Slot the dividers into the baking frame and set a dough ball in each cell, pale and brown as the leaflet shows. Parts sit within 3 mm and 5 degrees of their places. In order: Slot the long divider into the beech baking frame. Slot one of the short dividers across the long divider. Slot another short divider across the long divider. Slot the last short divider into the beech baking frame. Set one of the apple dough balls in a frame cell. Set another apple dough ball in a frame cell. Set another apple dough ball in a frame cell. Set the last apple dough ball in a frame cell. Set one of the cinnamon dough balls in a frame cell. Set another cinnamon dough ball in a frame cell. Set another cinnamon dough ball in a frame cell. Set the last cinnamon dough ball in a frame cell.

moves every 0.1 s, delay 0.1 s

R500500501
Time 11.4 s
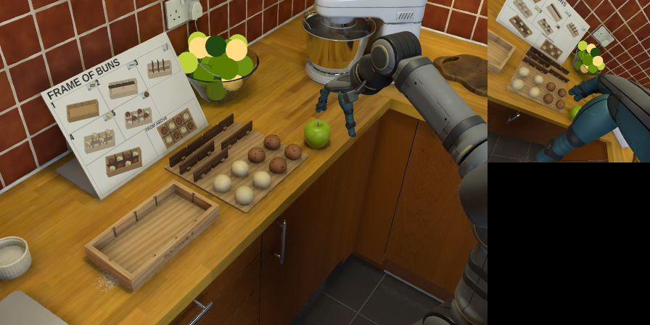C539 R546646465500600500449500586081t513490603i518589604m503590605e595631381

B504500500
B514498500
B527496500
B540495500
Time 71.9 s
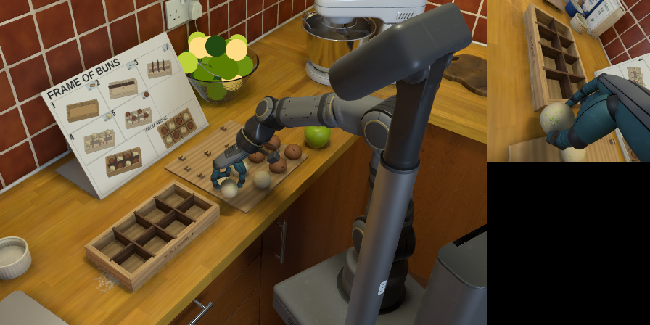C539 R492708486501600500401501488026t512512605i513563605m505537557e566631439

R442499447t500505500i501495500
R442499447
R441499447
R441499448
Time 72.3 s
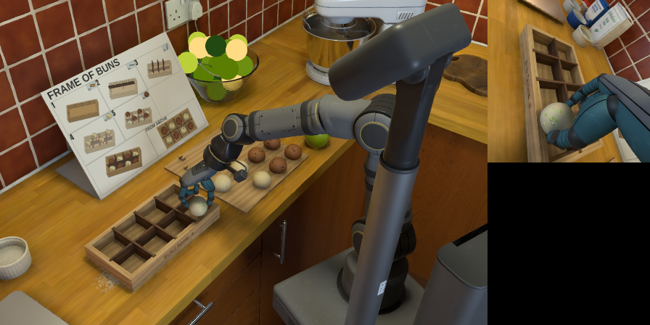C539 R472708468501600500401501488025t512512605i513563605m505537557e562632441

R441499448
R442500448
R444502449
R453507458
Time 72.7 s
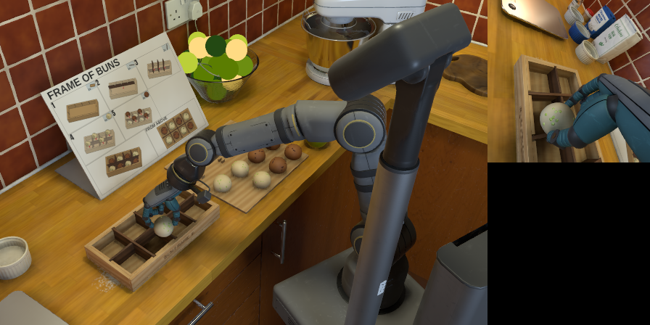C539 R454708452501600500401501487025t512512605i513563605m505537557e552635446

R465511469
R479510482
R490506492500500501500
hold
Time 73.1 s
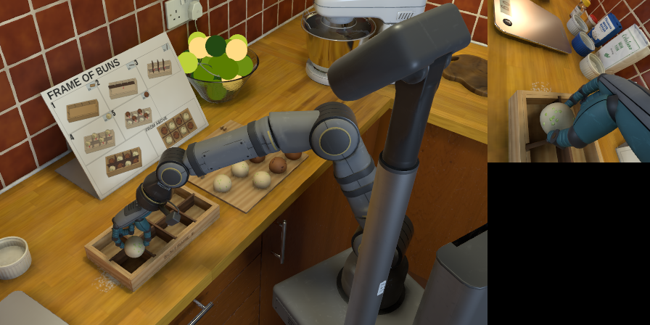C539 R441710440501600500401501488024t512513605i513563605m505537557e541639446

hold
hold
R500508500
R500515500500500501500
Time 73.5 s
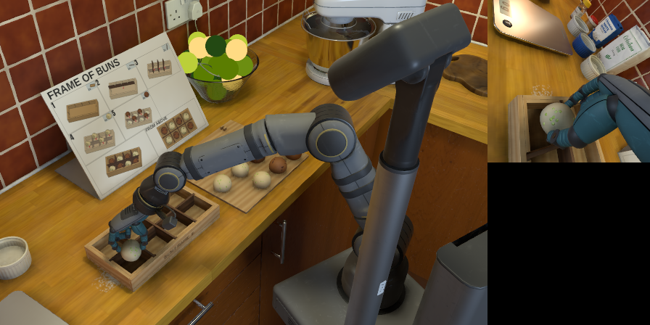C539 R440711439500600500401500487024t512513605i513562605m505537557e541640446

R500523500t500506499i500494499
R500525501
R501523501
R501518501t500504500i500496500
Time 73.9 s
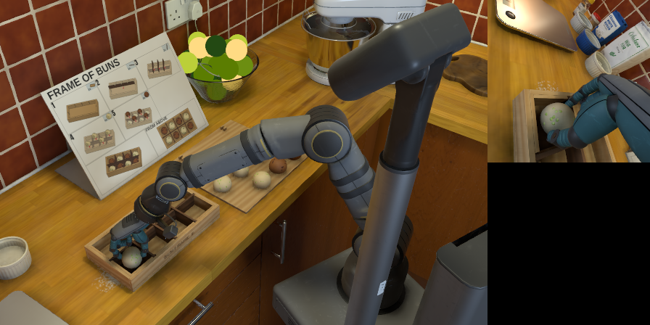C539 R440718439500600500401500488024t512513605i513562605m505537557e539641446

R501512500t500501500i500499500
Rt500499500i500501500
Rt500499500i500501500
Rt500498500i500502500
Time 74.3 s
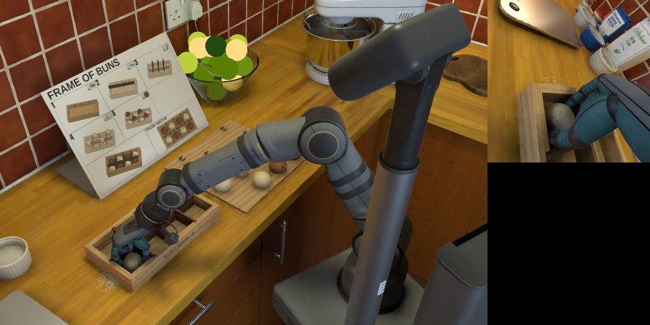C539 R440722439500600500401500487025t512512605i512563605m505537557e537642447

Rt500497500i500503500
Rt500497500i500503500
hold
Ri500502500
Ri501502500
Rt500501500i501503500
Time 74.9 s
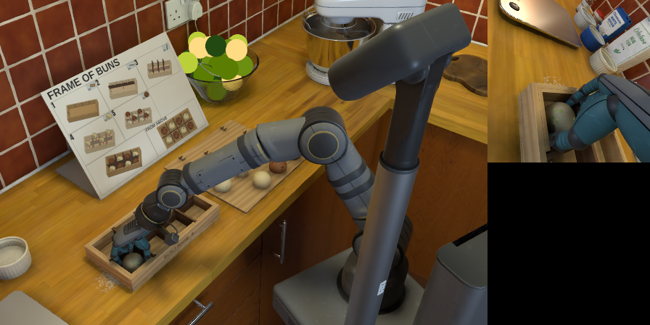C539 R440722439499600500401499488030t512509605i513566605m505537557e537642447

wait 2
R500486500t501495500i501510500m500500502
R502473503i501511499m500500504
R510463514t500496500i500511499m500500504
R521462528i500506499m500500503
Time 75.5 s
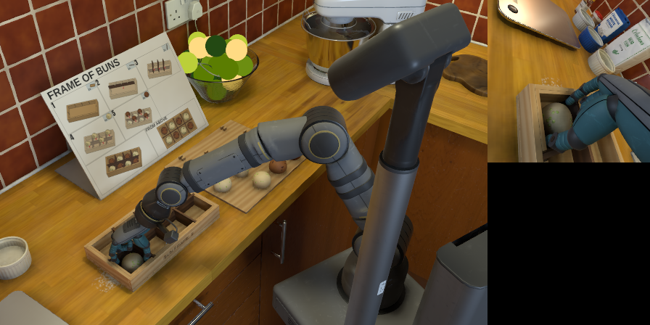C539 R440720439499600500401499488034t512508605i513571606m505537558e538642447

R531472544i499499500m500500502
R538483553i499496501
R542492559
R544497561
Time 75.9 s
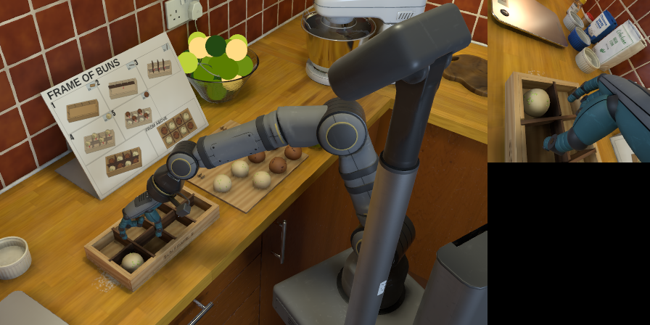C539 R447709449499600500401499488039t512505605i513576605m505537562e547637448

R544499562
R544500562
R544500562
R545499562
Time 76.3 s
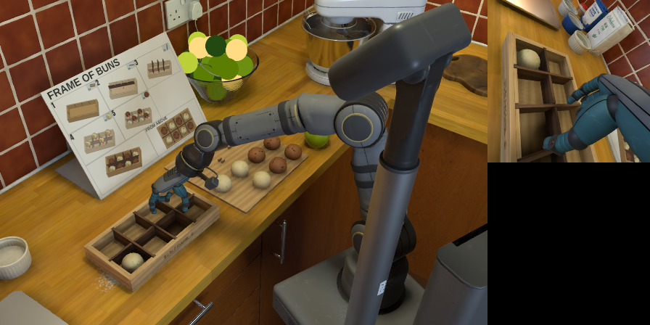C539 R460709468499600500401499488038t512505605i512574606m505537562e556635451

R545499562
R545500562
R544501561
R542503559
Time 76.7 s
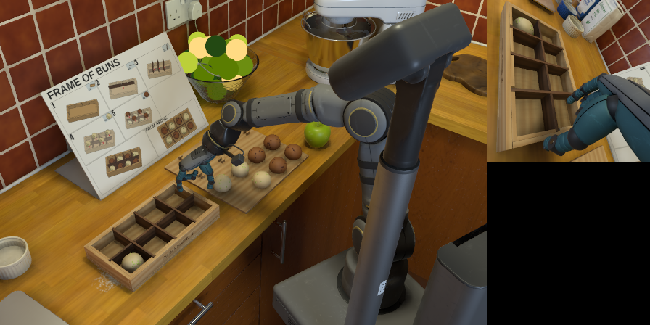C539 R474709487499600500401499487038t512505605i512574606m505537562e561635453

R535507549
R527511537
R516509522
R509506511
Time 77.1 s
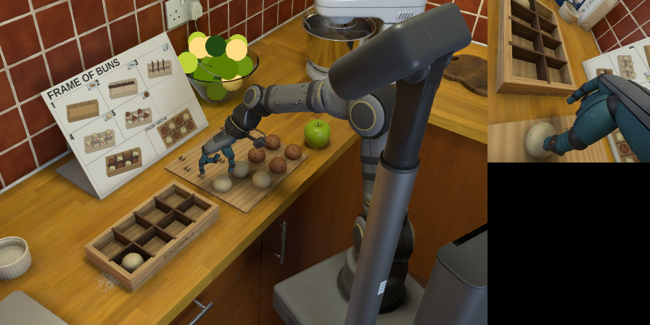C539 R485710503499600500401499487038t512505605i512574606m505537562e564636459

hold
hold
hold
R500500501
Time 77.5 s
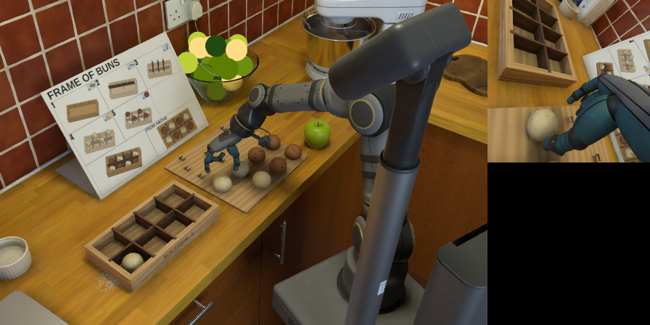C539 R487712506500600500401500487038t512505605i512574606m505537562e564637460

R500502501
R500510501
R500519500500500499500
R500526500t500503500i500497500
R500528500
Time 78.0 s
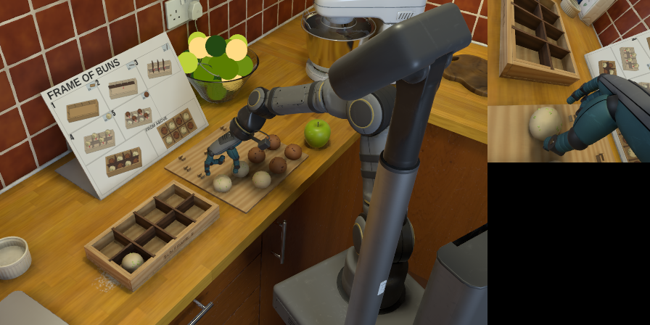C539 R487715506500600500401500487038t512505605i512574606m505537562e564637461

R500521500
Rt500503500i500497500
Ri500497500
Rt500503500i500497500
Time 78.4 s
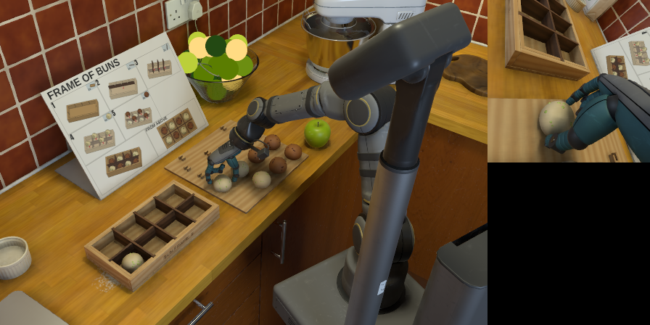C539 R487722506501600500401501487033t512508605i513570606m505537562e563639464

Rt501503500i500496500
Rt501504500i500496500
Ri500495500
Rt500501500i500498500
Rt500504499i500495499m500500498
Ri501495499m500500497
Rt500506499i501494499
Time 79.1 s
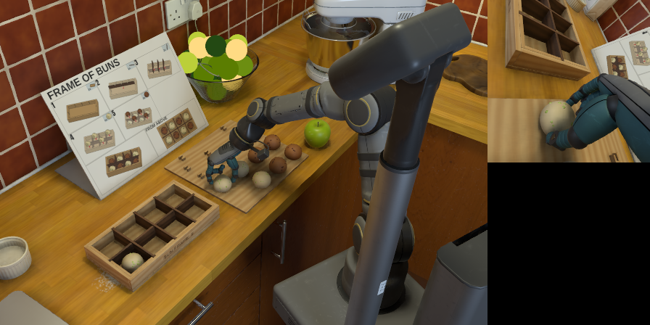C539 R487722506501600500401501487028t513511605i512566606m505537562e563639464

Rm500500497
hold
Rm500500498
hold
hold
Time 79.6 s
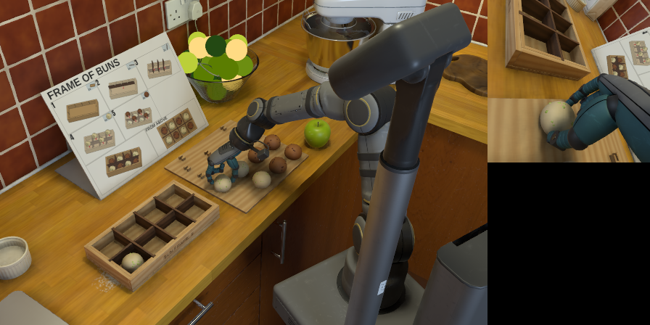C539 R487722506501600500401501487026t512512604i513565605m505537557e563639464

R500490500
R499480499
R494466495
R486458488
R472463476
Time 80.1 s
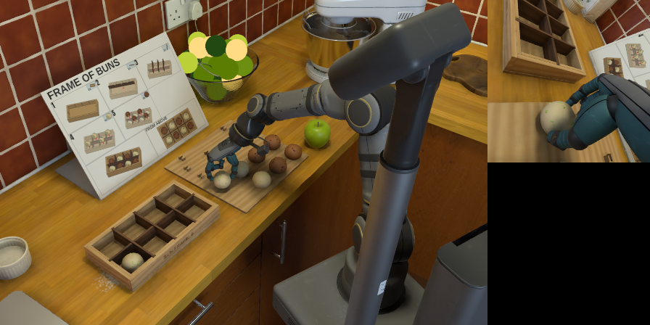C539 R486717505501600500401501487025t512512604i513564605m505537557e563638462

R459475465
R450488457
R445495453t501505500i500495500m500500499
R444498452
